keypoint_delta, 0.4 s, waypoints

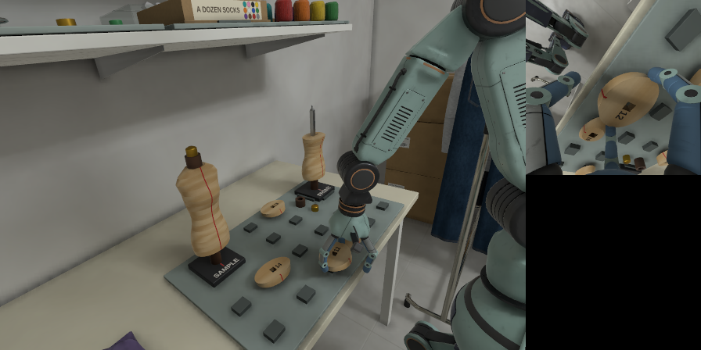R 157 509 556, -8 100 6, -81 -10 58, 105, tips 0 -58 148, 55 26 147, -57 27 147. Base. Camera 569, -4 41 91, 99 10 0

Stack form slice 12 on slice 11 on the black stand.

R507388595470504520499488506t500500500i485497501m515497501 B500500500
